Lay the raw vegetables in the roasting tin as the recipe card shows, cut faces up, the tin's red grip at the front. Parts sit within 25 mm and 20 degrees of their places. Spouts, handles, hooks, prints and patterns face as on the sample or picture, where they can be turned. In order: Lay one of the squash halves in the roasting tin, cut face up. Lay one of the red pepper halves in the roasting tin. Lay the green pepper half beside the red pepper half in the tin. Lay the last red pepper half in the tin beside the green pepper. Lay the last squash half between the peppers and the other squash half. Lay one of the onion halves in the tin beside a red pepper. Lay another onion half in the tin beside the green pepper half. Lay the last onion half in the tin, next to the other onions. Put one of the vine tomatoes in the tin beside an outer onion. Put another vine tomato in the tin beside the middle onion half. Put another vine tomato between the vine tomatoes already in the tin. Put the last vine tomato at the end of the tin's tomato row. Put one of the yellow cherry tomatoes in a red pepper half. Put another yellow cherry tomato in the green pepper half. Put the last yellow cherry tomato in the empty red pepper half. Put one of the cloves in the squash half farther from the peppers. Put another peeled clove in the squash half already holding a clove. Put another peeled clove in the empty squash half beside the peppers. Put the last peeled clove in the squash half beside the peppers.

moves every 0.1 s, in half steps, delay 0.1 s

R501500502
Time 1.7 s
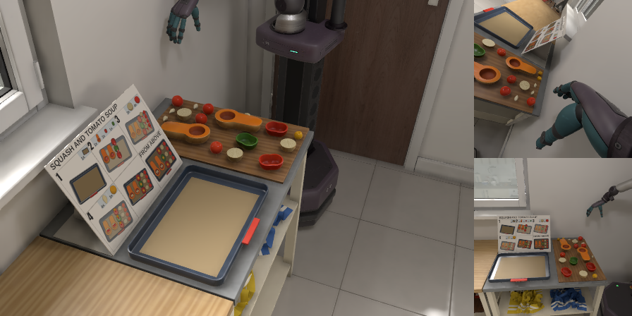C539 R456706680500600500444500417096t515488623i521606624m504606625r487607622l472604602e535611744

B500502498
B499508494
B497516488
B495526482
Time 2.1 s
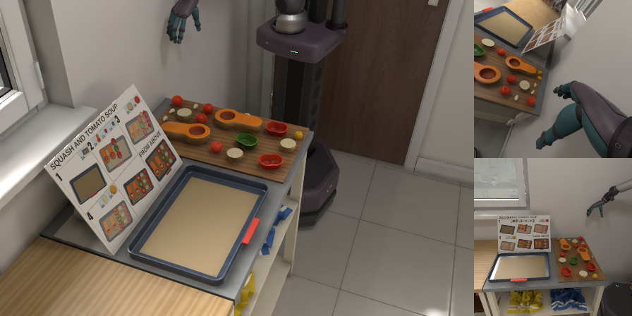C539 R458707681500600500442500418096t515488623i521606624m504606625r487607622l472604602e538611743

B494534475
B494541470
B494548465
B493554460
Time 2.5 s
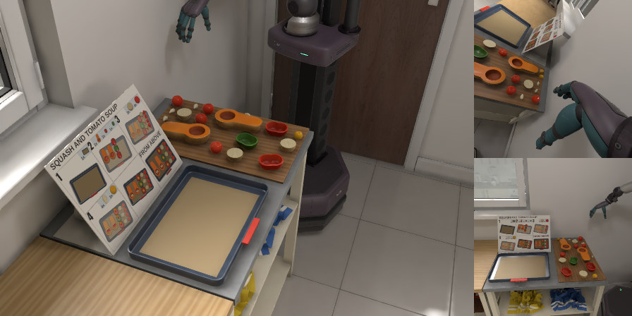C539 R466706682500600500437500422096t515488623i521606624m504606625r487607622l472604602e548611739

R502498499 B492560455
B491565452
B491569450
B491571447
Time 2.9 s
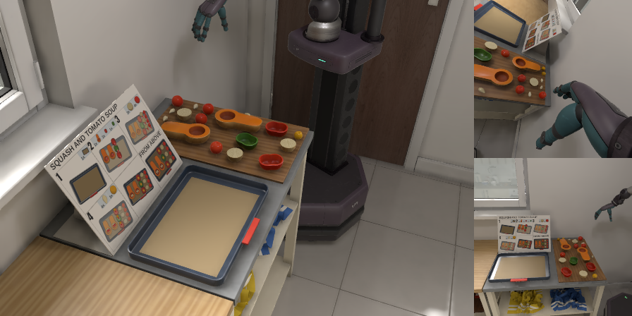C539 R484706682500600500426500433096t515488623i521606624m504606625r487607622l472604602e575611726

B491573446
B490574445
B490574445
B491573446
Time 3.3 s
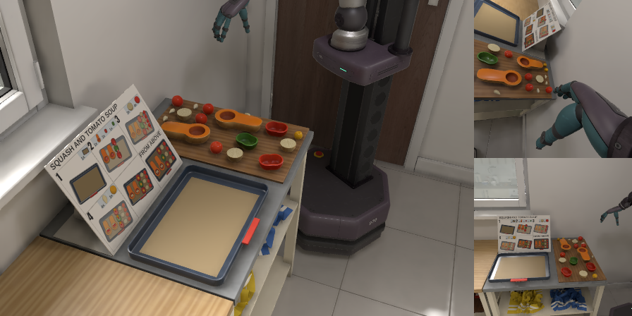C539 R502706680500600500416500445096t515488623i521606624m504606625r487607622l472604602e599611709

B491572447
B491569450
B491564452
B492559456
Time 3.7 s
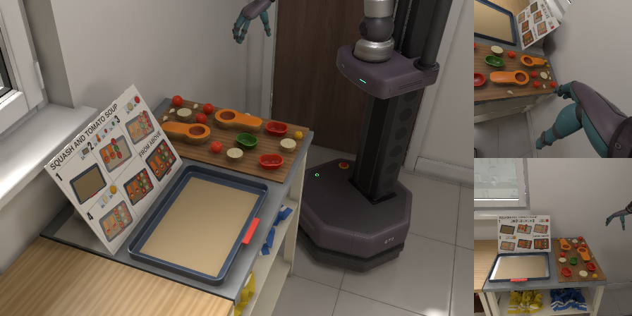C539 R517706675500600500410500456096t515488623i521606624m504606625r487607622l472604602e614611694

B493553460
B494547465
B494540470
B495532476
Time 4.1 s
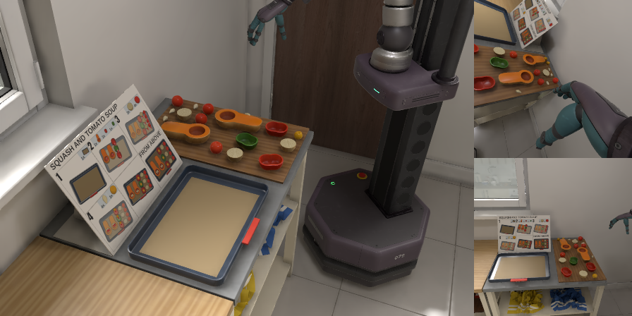C539 R528706671500600500406500467096t515488623i521606624m504606625r487607622l472604602e628611677

B496524482
B497516488
B498508494
B501505495
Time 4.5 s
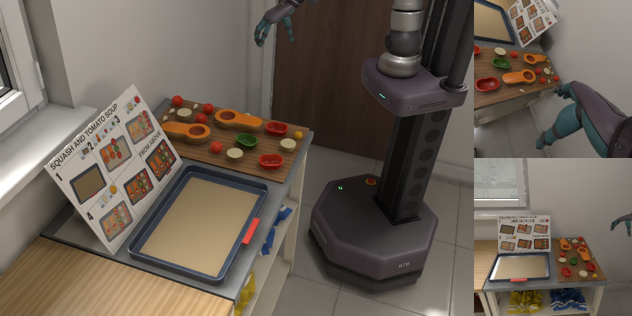C539 R534706668500600500404500471096t515488623i521606624m504606625r487607622l472604602e634611668

B503511490
B506521480
B509532470
B512541461
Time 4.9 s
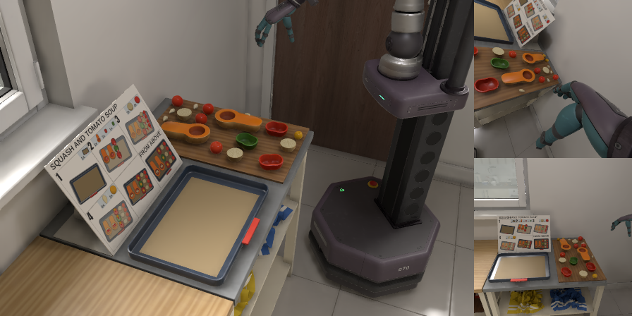C539 R534706668500600500403500475096t515488623i521606624m504606625r487607622l472604602e635611665

B515549453
B517555446
B520560440
B521564436
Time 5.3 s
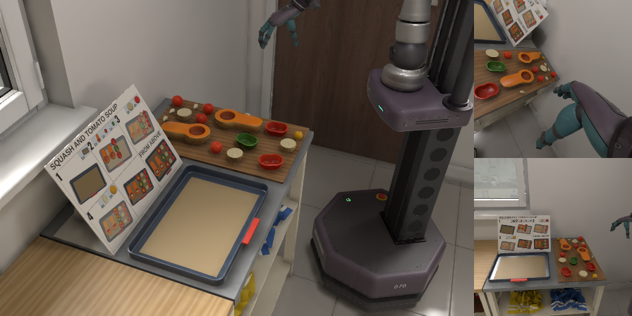C539 R536706662500600500401500489096t515488623i521606624m504606625r487607622l472604602e636611647

B522567434
B523568433
B523568432
B522567434
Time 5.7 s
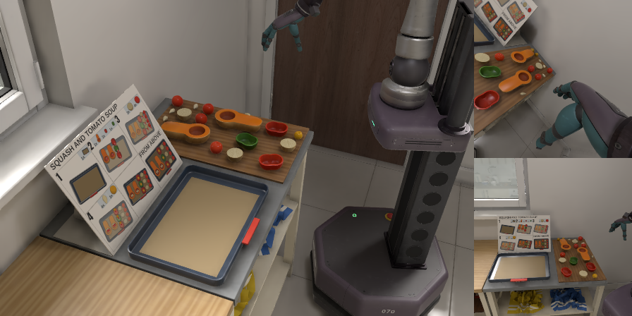C539 R538706654500600500401500510096t515488623i521606624m504606625r487607622l472604602e631611615

B521564437
B519559441
B517553446
B515547454
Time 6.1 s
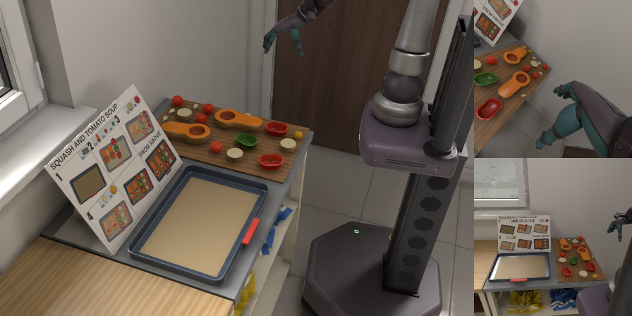C539 R539706648500600500403500525096t515488623i521606624m504606625r487607622l472604602e626611598

B512539462
B509530470
B506521479
B503511490
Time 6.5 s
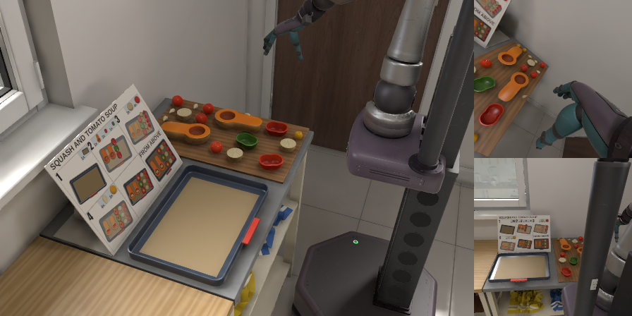C539 R538706644500600500406500535096t515488623i521606624m504606625r487607622l472604602e619611584

hold
hold
hold
hold
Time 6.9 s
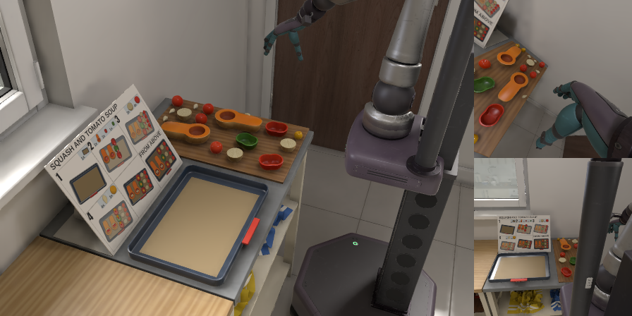C539 R538706644500600500407500536096t515488623i521606624m504606625r487607622l472604602e618611581

hold
hold
Rr500498500
Ri501500500m501500500r500475500l501490505
Ri502500500m502500500r501445484l504460505
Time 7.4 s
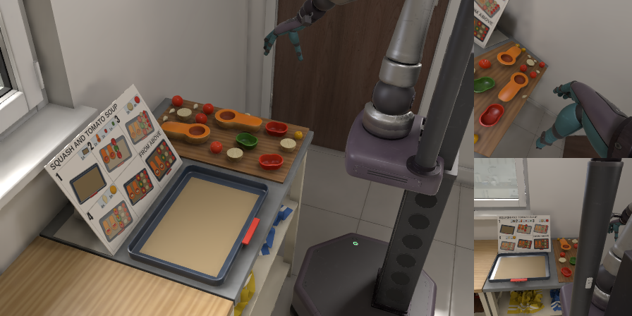C539 R538706644500600500407500536096t515488623i521606624m504606625r487605622l472604602e618611581

Rr502440459l507438484
Ri502500500r503460446l506447457
Rr501486460l503474455
Rr501498482l500497472
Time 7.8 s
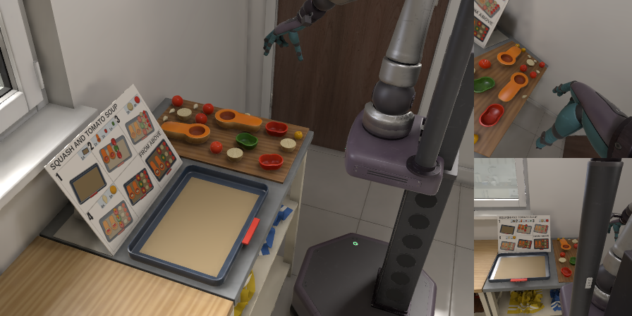C539 R538706644500600500407500536096t515488623i523605624m506606625r489542585l478543589e618611581

Rr500500495l500500493
R499500498500502500500t500506501i500491501m500493500l501500496
R486498493502508499500t500512501i500485501m500488500
R473500486502516499500t500513501i500486501m500488500
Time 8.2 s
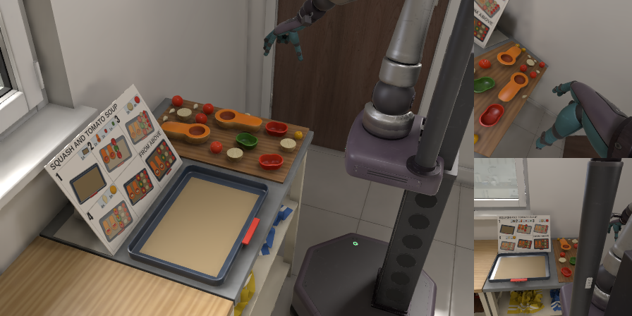C539 R538706643500600500407500537095t515491624i524600625m506603625r490540566l479538561e617611581

R459500479503528497500t500511500i500496500m500489500
R451502476506538498500t500505500i500497500m500495500
R454498476507544496500i500501500m501500500
R458498478507546496500t500506500i500496500m500498500
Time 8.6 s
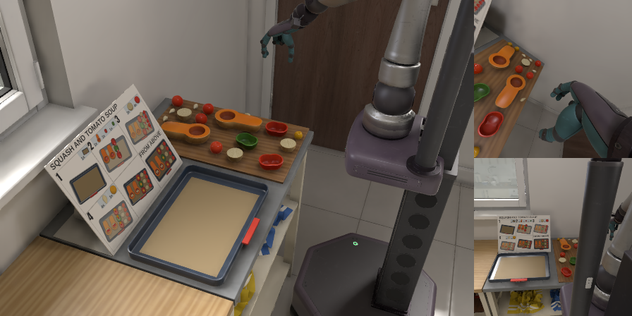C539 R531707640502600502415501552072t515503624i524590626m506591625r490540566l479539560e610609576

R463496481506548495500t500501500i500501500m501500500
R463498484506552495500t500506500i500498500m500496500r500500499
R464498485508556494500t500498500m500499500r500501500
R466498487508560494500m500499500
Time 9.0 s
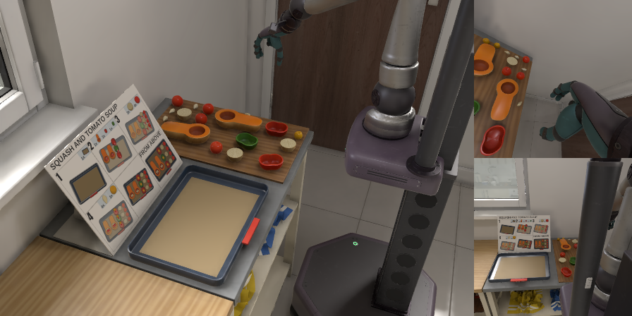C539 R525706637506600504430501571069t515506624i524590626m507590625r490540566l479539560e606609575

R464496488509564492500r500500501
R467498488508568491500t500499500
R467500488505568491500
R469500487504568489500
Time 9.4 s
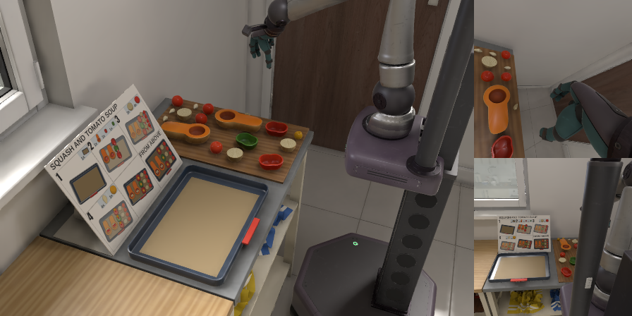C539 R519706635512599505460500592069t515505624i524589626m506589625r490540566l479539560e598611580

R470502489501568489500
R471504487501568489500
R470506486500568487500
R459514482498562488500
